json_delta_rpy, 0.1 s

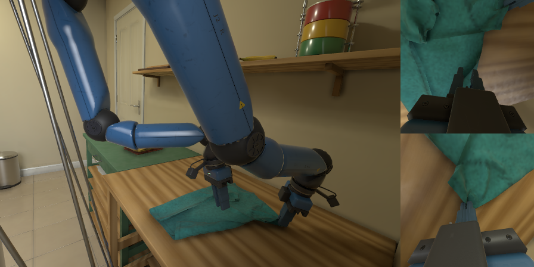R 574 -242 25, -1 24 -97, 75 64 15, 2. L 426 -109 68, 15 -24 -96, -28 -94 19, 20. Base. Camera 6 -446 397, 65 73 -21, 75 -65 8

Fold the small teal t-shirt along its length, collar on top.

{"right": {"grip": 0.01}, "left": {"position": {"x": -9.2, "y": 6.7, "z": 2.0}, "rotation": {"roll": 1.8, "pitch": 0.4, "yaw": -2.6}, "grip": 0.24}}
